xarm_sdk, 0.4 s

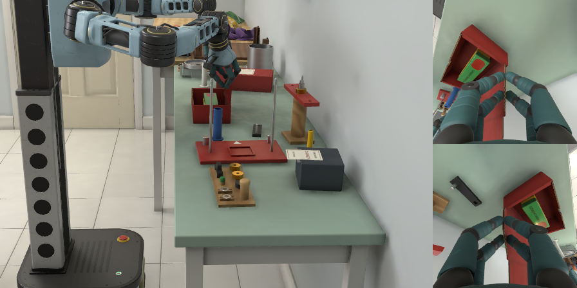R 505 -77 154, 24 33 -91, -79 61 1, 0, tips 18 -9 131, 19 6 131, -19 10 131, -19 -6 131. L 503 178 153, 25 -31 -91, 76 65 -1, 0, tips 19 8 131, 19 -7 131, -19 -7 131, -19 8 131. Base. Camera 307 -1964 644, 8 93 -35, 100 -8 2
right.set_servo_cartesian([504.7, -76.7, 154.2, 179.1, 23.9, -127.9])
right.set_gripper_position(0)
right.move_thumb(18.5, -9.1, 131.2)
right.move_index(18.6, 6.1, 130.9)
right.move_middle(-18.6, 9.6, 130.6)
right.move_ring(-18.6, -5.9, 130.6)
left.set_servo_cartesian([502.6, 177.7, 153.4, -179.1, 23.8, 131.1])
left.set_gripper_position(0)
left.move_thumb(18.7, 7.6, 131.2)
left.move_index(18.6, -7.4, 131.1)
left.move_middle(-18.6, -7.5, 130.9)
left.move_ring(-18.6, 7.8, 130.8)
base.move(0.0, 0.0, 0.0)

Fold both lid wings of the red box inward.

right.set_servo_cartesian([491.2, -53.7, 154.9, 179.7, 24.4, -167.3])
right.move_thumb(18.5, -4.3, 129.4)
right.move_index(18.6, 0.8, 128.8)
right.move_middle(-18.6, 3.8, 128.3)
right.move_ring(-18.6, -0.9, 128.6)
left.set_servo_cartesian([490.5, 156.4, 153.9, -179.6, 24.5, 168.4])
left.set_gripper_position(2)
left.move_thumb(18.6, 2.7, 129.0)
left.move_index(18.6, -0.5, 128.0)
left.move_middle(-18.6, -0.5, 127.9)
left.move_ring(-18.6, 2.2, 128.4)
base.move(0.0, -0.1, 0.0)
